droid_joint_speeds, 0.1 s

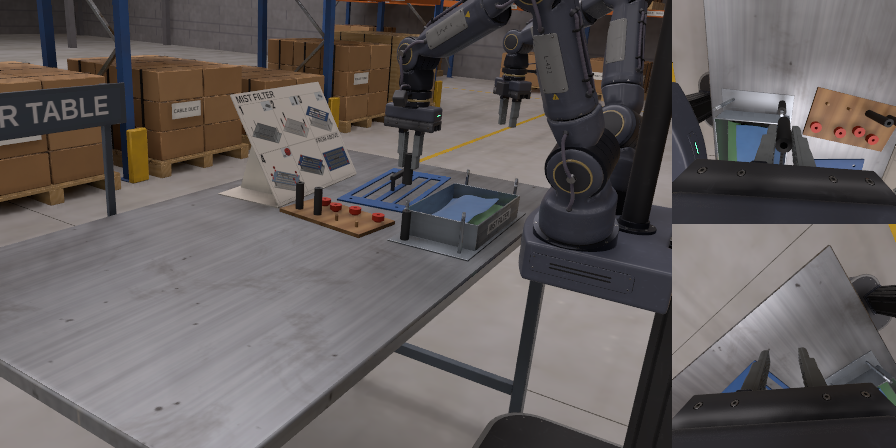R joints 17 10 -7 98 -19 65 -72, 389 -413 192, 0 0 -100, -82 57 0, 38. L joints -2 15 8 108 -25 62 -67, 407 204 180, 0 0 -100, 100 0 0, 19. Torso joints 540. Base. Camera -144 1409 491, 49 -81 -33, -85 -53 5

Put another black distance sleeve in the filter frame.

[0.00, 0.00, 0.00, 0.00, 0.00, 0.00, 0.00, 0.66, -0.01, -0.36, 0.03, 0.39, 0.05, -0.03, 0.03, 0.92, 0.000, 0.000, 0.000, 0.00]
